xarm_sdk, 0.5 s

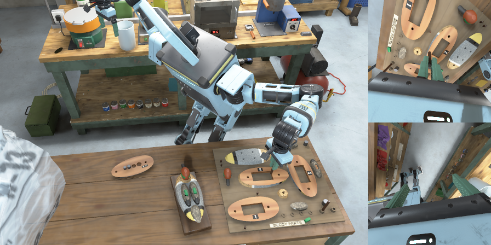R 308 -392 444, 0 0 -100, 0 -100 0, 110. L 233 606 199, -1 1 -100, -38 -92 -1, 9. Base. Camera 965 854 1221, -46 -49 -74, -72 69 -1
right.set_servo_cartesian([307.7, -392.3, 444.2, 180.0, 0.1, 0.1])
right.set_gripper_position(850)
left.set_servo_cartesian([233.2, 606.3, 199.0, -179.6, 0.5, -22.3])
left.set_gripper_position(66)
base.move(0.0, 0.0, 0.0)

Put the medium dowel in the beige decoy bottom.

right.set_servo_cartesian([307.8, -392.1, 444.4, 180.0, 0.1, 0.1])
left.set_servo_cartesian([292.5, 490.7, 197.4, -179.6, 0.5, -22.3])
left.set_gripper_position(0)
base.move(0.0, 0.1, 0.0)
